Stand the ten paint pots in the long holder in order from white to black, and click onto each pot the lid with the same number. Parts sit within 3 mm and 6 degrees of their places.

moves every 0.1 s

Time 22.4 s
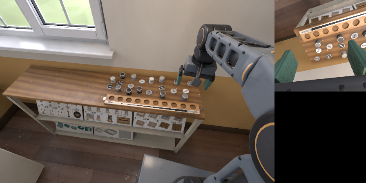C550 R553601342500600500403500525094e546538258

hold
B504500503
B516500512
B531501524
B545501534
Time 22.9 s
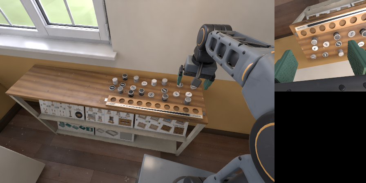C550 R553601342500600500403500525094e546538256

B555502540
R499500501 B559502543
B558502544
B552502538
B542501531
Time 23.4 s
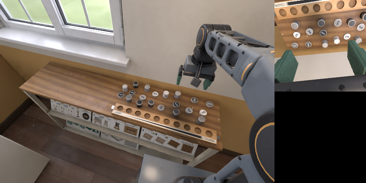C551 R552601342500600500403500525094e546538256

B528501520
R500499498 B513500508
R501499498
hold
hold
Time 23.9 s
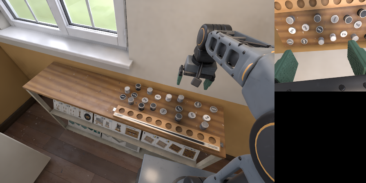C550 R553601342500600500403500525094e546538258

R500501501
hold
hold
R501505501500499500460
R502513501500497500500
R504530502500495500500
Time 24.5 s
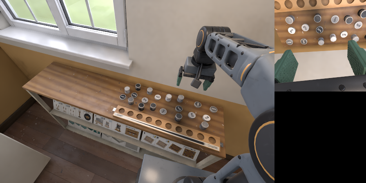C550 R553603342500600500403500523094e547538259

R504545502500495500500
R504555503500495500500
R504555503500494500500
R505555502500494500500
R505555502501494500500
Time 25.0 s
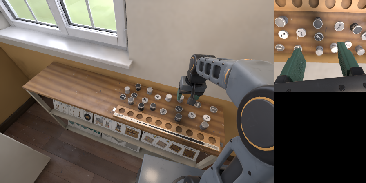C550 R555630343500600499401500514057e548540269

R504555503501494500500
R504555503500494500500
R505554503500495499500
R505554502501495499500
R503545502501495500500
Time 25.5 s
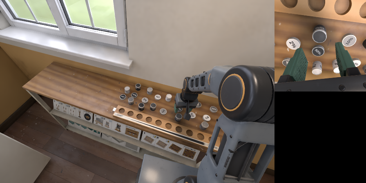C550 R558659344500600500400500504054e551547287

R502533501
R501518501500498500500
hold
hold
hold
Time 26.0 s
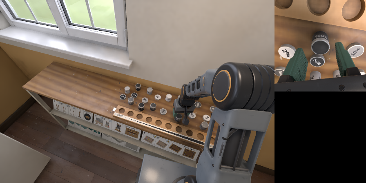C550 R558668345500600500400500500054e552551293

hold
R500508499
R500517499
R500519499
R500514500
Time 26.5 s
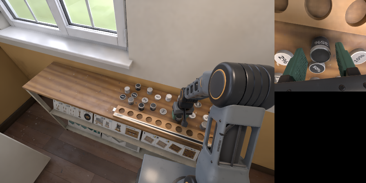C550 R558674344500600500400500500054e552554297

R500510500
R500508500
hold
R500501500
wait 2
R500500500500500500470
hold
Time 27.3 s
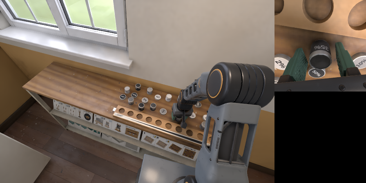C550 R558677345500600500400500500054e552556299

hold
hold
hold
hold
hold
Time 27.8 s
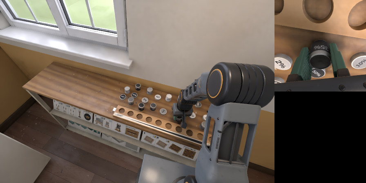C550 R558677345500600500400500500035e552556299

hold
R500495500500499500500
R500487500500495500500
R500479498500490500500
R500474497500485500500
R499473494500482500500
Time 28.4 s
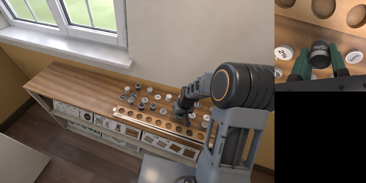C550 R558669344500600500401500487035e552551293

R498475489500481500500
R498480484500481500500
R497487479500481500500
R496493475499481500500
R496498473499481500500
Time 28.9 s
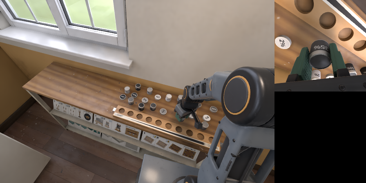C550 R557660335500600500411500454035e550545282

R496501476500483500500
R497504482500486500500
R498505489500491500500
hold
hold
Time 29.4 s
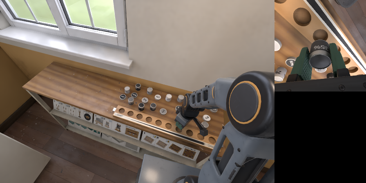C550 R555662327500600500423500436035e549543277

hold
hold
R501510499
R501520499
R501523499
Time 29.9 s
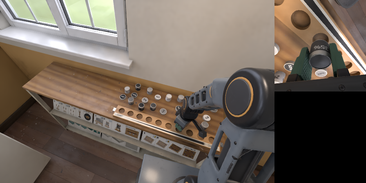C550 R556667326500600500423500436035e550544281

R500518500
R500513499
R500510500
R500508500
R500507501
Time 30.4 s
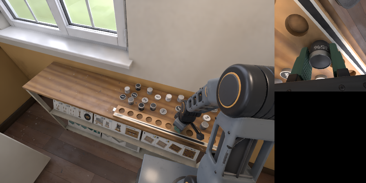C550 R556673327500600500423500436035e551548287

R500508500
R500507500
R500504500
hold
hold
R500500500500499500519
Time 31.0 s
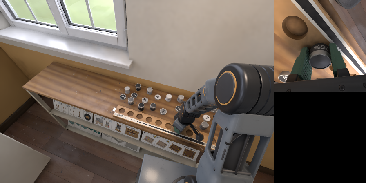C550 R556675327500600500423500436035e551549290

hold
R500500500500500500500
hold
hold
hold
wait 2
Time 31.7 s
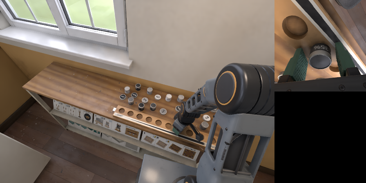C550 R556675327500600500423500436054e551549290

R500487501500499500500
R499475507500497500500
R497475525500493500500
R495485545500488500500
R494494556499485500500
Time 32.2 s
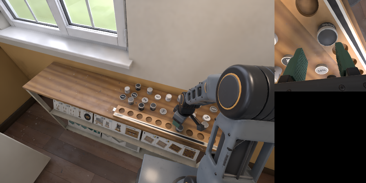C550 R554667336500600500430500429054e550548288

R493497557500485500500
R493498557500485500500
R493499557500485500500
R493500558501484500500
R494502556501485500500
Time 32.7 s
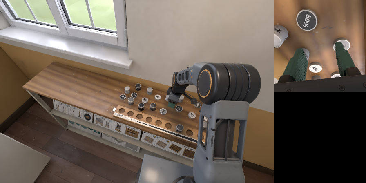C550 R551666366500600500453500412054e548559303

R495504546501488500500
R496506534500491500500
R498504518500494500500
hold
R500500500501500500500
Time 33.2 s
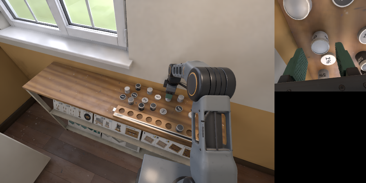C550 R549668381500600499466499406054e547569312

hold
R500502500
R501509500
R501517500
R501519500
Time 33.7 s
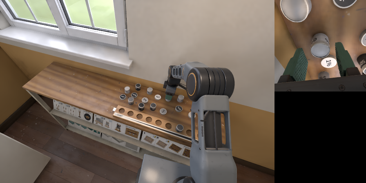C550 R549671381500600500466500406054e548571313

R500515500
R500510500
R500508500
hold
R500501500
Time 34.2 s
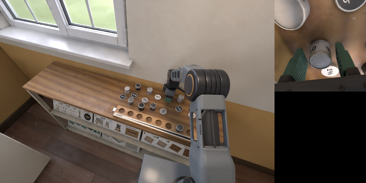C550 R549677381500600500466500406054e548574315

hold
hold
R500500500500500500470
hold
hold
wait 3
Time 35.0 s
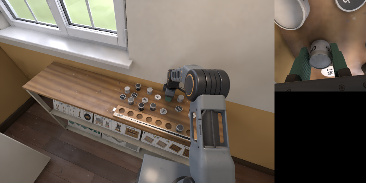C550 R549677381500600500466500406035e548574315

hold
hold
R500493500
R498481499
R490470497
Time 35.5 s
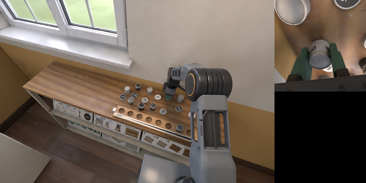C550 R548672381500600500466500406035e547572314

R477467492
R465470488
R456479485
R452488485
R451494485
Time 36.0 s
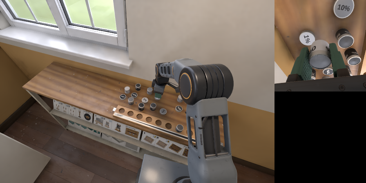C550 R528660374501600500466500406035e539562306

R452497484500500501500
R451498484
R450499483
R450500484
R450500484
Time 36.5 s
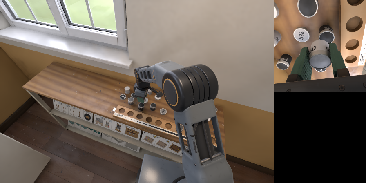C550 R502660366500600500466500406035e528560302

R451500484
R450500484
R451501484
R456503486
R465504489
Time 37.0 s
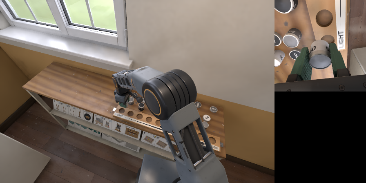C550 R478661358500600500466500406035e516563299

R478504492
hold
R498500499
hold
R500500500
R501506500
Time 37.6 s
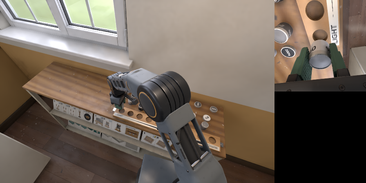C550 R474661356500600500466500406035e513564298

R500516501
R500522501
R500520500
R500515500
R500511500
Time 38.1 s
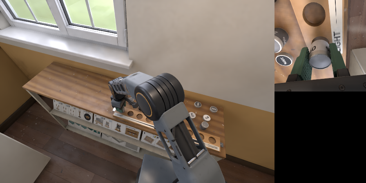C550 R474670357500600500466500406035e511568301

R500509500
R500508500
R500507500
R500507500
R500506500
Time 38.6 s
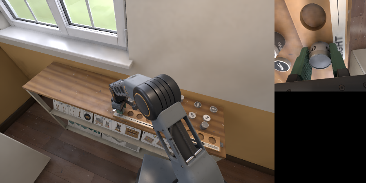C550 R474675357500600500466500406035e510571303

hold
hold
R500500500500500500519
hold
hold
hold
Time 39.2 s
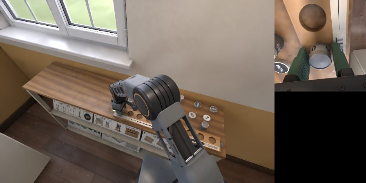C550 R474676357500600500466500406047e510571303

hold
hold
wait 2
R500487500500501501500
R501476503501502502500
R503473516502507504500
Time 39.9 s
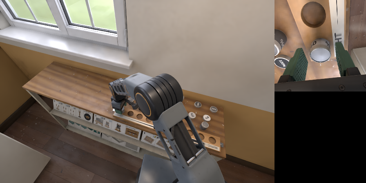C550 R474671357499600501464500407054e512568301

R506481530503512507500
R508489540504515509500
R508494542505516509500
R508497543506516509500
R508498543507515508500
